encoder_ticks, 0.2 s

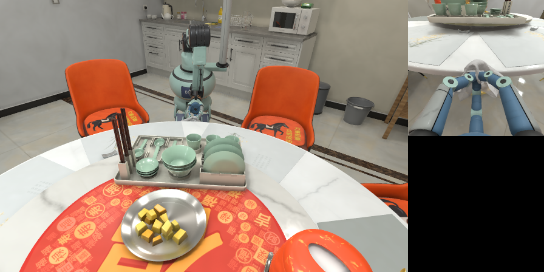R joints -8 60 137 11 -101 123, 445 24 -5, 96 -5 -26, -18 -86 -48, 1, tips 0 -6 147, 7 7 147, -8 6 148. Torso joints 205. Base. Camera 1498 46 569, -84 2 -54, 2 100 2
1962,2728,3602,2171,897,3449,1,0,-6,147,7,7,147,-8,6,148,205,0,0,2048

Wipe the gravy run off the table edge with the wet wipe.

2045,2727,3593,2061,900,3420,5,0,10,138,-9,-6,136,10,-6,135,205,0,0,2048
